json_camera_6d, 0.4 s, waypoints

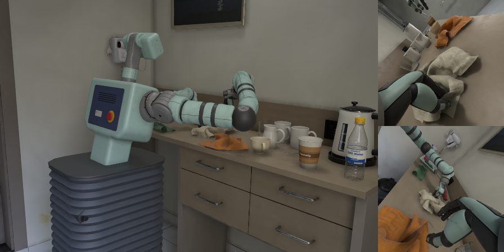R 180 -59 1654, -6 93 36, -26 -36 89, 41, tips 13 13 105, 18 66 105, 3 66 105. L 74 19 1959, 2 97 23, -81 -12 58, 0, tips 12 -30 105, 17 -41 105, 3 -40 106. Base. Camera 1259, 2 -98 -20
{"right": {"position": [0.180, -0.059, 1.654], "rotation": [-0.963, 0.039, -0.266, -0.262, -0.363, 0.894], "gripper": 0.041, "thumb": [0.013, 0.013, 0.105], "index": [0.018, 0.066, 0.105], "middle": [0.003, 0.066, 0.105]}, "left": {"position": [0.074, 0.019, 1.959], "rotation": [-0.591, 0.202, -0.781, -0.806, -0.120, 0.579], "gripper": 0.000, "thumb": [0.012, -0.030, 0.105], "index": [0.017, -0.041, 0.105], "middle": [0.003, -0.040, 0.106]}, "base": [0.000, 0.000, 0.000]}

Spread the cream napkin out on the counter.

{"right": {"position": [0.180, -0.059, 1.655], "rotation": [-0.963, 0.040, -0.266, -0.262, -0.362, 0.895], "gripper": 0.041, "thumb": [0.013, 0.013, 0.105], "index": [0.018, 0.066, 0.105], "middle": [0.003, 0.066, 0.105]}, "left": {"position": [0.066, -0.007, 1.953], "rotation": [-0.591, 0.202, -0.781, -0.806, -0.117, 0.580], "gripper": 0.000, "thumb": [0.014, -0.047, 0.099], "index": [0.017, -0.031, 0.101], "middle": [0.004, -0.033, 0.103]}, "base": [0.000, 0.000, 0.000]}
